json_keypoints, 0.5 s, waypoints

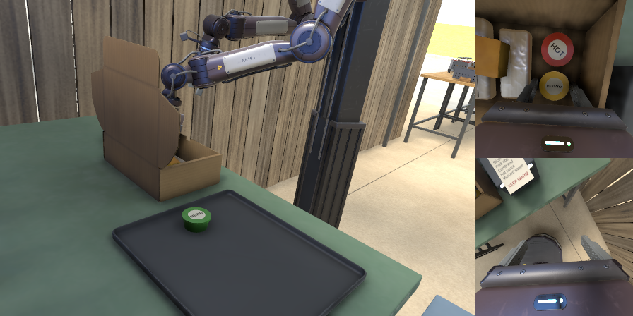R 333 -206 150, 26 0 -97, 0 -100 0, 110. L 491 52 27, 23 11 -97, 43 -90 0, 64. Base. Camera 604 961 408, -34 -86 -39, -94 32 11
{"right": {"points": [301.6, -206.2, 265.9, 332.7, -140.7, 150.2, 332.6, -270.7, 149.7]}, "left": {"points": [463.2, 37.8, 143.0, 508.9, 13.5, 26.8, 472.9, 89.6, 27.2]}, "base": [0.0, 0.0, 0.000]}

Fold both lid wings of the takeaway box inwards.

{"right": {"points": [301.4, -205.9, 266.1, 332.5, -140.6, 150.4, 332.4, -270.6, 149.9]}, "left": {"points": [456.0, 49.9, 222.5, 500.7, 22.8, 106.6, 469.1, 100.8, 106.8]}, "base": [-0.1, 0.0, 0.000]}
